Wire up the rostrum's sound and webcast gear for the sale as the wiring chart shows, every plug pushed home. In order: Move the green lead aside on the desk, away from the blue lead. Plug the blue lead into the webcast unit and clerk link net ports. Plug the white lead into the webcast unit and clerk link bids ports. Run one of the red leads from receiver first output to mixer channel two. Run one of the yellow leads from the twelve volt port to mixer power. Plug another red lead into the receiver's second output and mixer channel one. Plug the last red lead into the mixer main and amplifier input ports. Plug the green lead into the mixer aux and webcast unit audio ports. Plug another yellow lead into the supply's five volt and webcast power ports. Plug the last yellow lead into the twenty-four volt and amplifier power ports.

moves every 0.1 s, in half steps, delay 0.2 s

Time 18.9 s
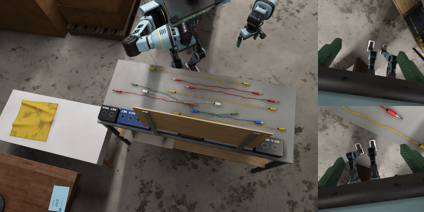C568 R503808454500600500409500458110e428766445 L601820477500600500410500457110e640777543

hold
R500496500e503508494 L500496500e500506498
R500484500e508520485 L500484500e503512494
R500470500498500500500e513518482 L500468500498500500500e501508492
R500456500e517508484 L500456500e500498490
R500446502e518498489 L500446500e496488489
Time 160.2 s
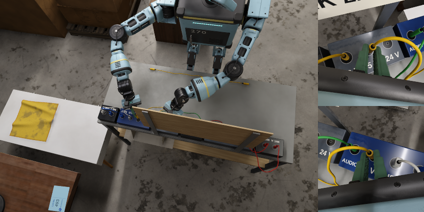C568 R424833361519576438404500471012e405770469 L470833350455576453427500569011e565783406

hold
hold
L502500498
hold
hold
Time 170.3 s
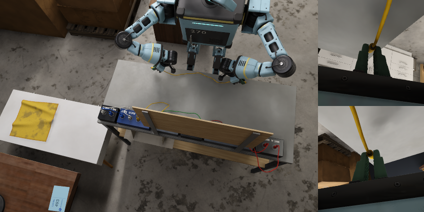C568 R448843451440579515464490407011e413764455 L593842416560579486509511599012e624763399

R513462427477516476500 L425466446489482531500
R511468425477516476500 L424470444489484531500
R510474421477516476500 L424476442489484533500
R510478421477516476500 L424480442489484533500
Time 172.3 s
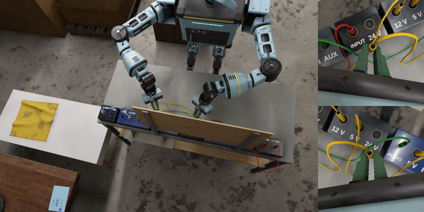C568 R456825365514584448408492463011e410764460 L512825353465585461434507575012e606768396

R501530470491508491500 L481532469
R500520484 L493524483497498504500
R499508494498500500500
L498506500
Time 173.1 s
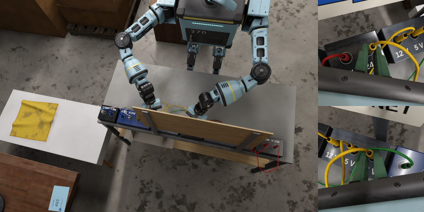C568 R455832353519576437404500471011e413772456 L503833342455576453427500569012e598777397

hold
R500508498500500498500 L498506498
R501514494 L499514494
R501514496 L499516496
R498510498 L498512498498500500500
R500510500 L500510500
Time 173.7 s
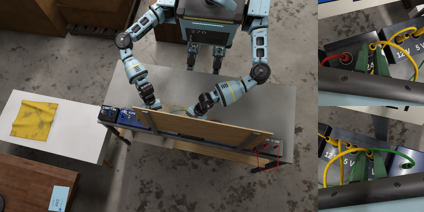C568 R455834353519576438404501471011e414773455 L503834341455576453427500569012e598778397

R500512500 L500512500
R500512500 L500512500
R500512500 L500512500
L500510500
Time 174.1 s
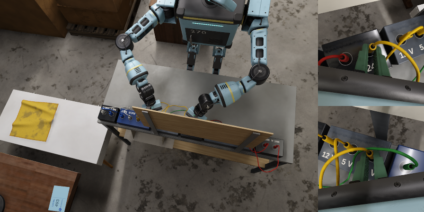C568 R455836353519576438404500471011e414774455 L503837341455576452427501569012e597780397

L500510500
L500508500502500498500
hold
hold
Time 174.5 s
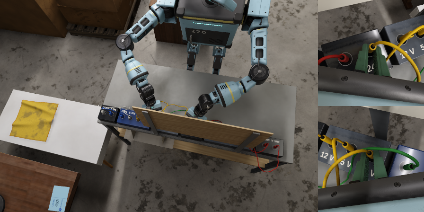C568 R455837352519575437404500471011e414775455 L503837341455575452427501569012e597780398

R500514500 L500514500
R500520500 L500522500
R500526500 L500528500
R500530500 L500532500
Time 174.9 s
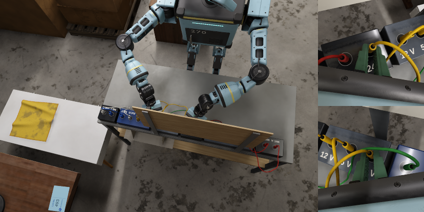C568 R455837352519575437404500471011e414775455 L503838341455576452427501569012e597780398

R500530500 L500532500
L500524502
R500514502 L500516500
R500506502 L500508500
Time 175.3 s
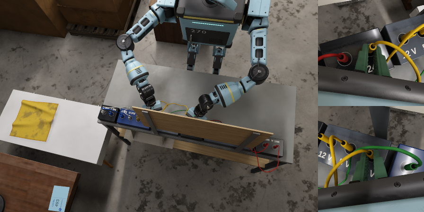C568 R455839352519574436404500471011e415776455 L503839341455575451427501569012e597782398

R500500502 L500502500
R500498502 L500498500
hold
hold
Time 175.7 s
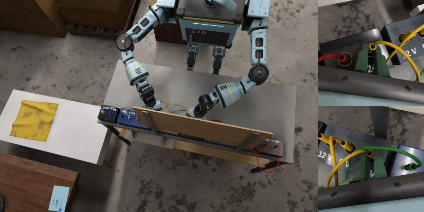C568 R455839352519575437404500471011e414776455 L503839341455575452427500569012e597781398

hold
R500500500500500500514 L500500500500500500513
R500502500 L500502500
hold
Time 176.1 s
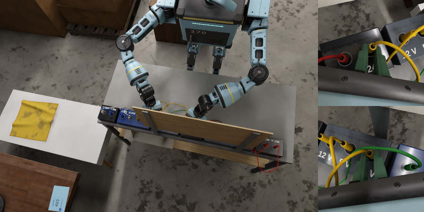C568 R455839352519576437404500471011e414776455 L503839341456576453427500569012e597781398

hold
R500500502 L502500502
R499496506 L503496505
R496488512 L509488509
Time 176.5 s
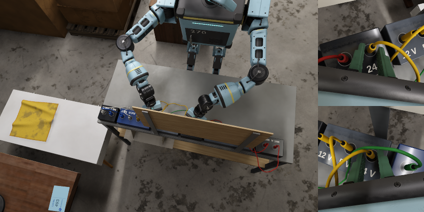C568 R455839352519575437404500471025e414776455 L503839340456576453427500569025e596781398

R494480523 L515480519e525482498
R491468545 L529468537e547476497
R487458569 L540456555e565474498
R485462585e453474568 L548460568e572478503
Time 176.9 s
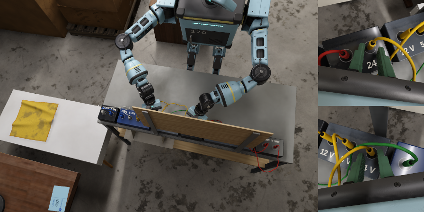C568 R455836355519575437404500471025e412774457 L505837343456576453427500569025e600779397

R487464587500500500535 L550464572500500500535e572482507
R486472589 L551472577e567486510
R488482589 L551482577e563492514
R490486581 L544484569e552494514
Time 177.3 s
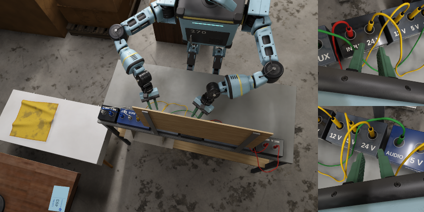C568 R452827371519575437404500471033e403769471 L514828356456576452427501569033e614774398

R494492568 L536490558e541496512
R495498548 L524498540e527496506
R496498528 L515498522e517498505
R498500512 L507500509
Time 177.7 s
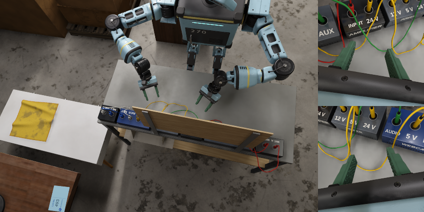C568 R450824388519575437404500471060e398767486 L524824370456576452427501569060e625773400

hold
L500502502
hold
hold
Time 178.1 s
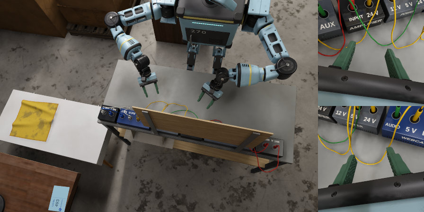C568 R449824392519575437404500471060e397767490 L526824373456576453427500569060e627773401

hold
hold
hold
hold
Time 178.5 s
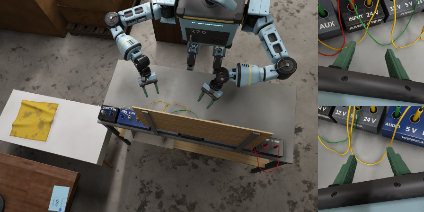C568 R449824392519575437404500471060e397767490 L526824374456576453427500569060e627773401

hold
hold
hold
hold
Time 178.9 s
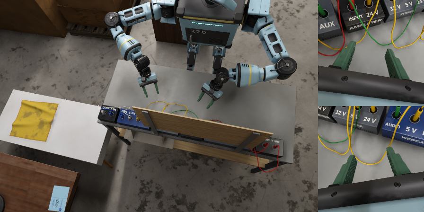C568 R449824392519575437404500471060e397767490 L526824374456576453427500569060e627773401

done
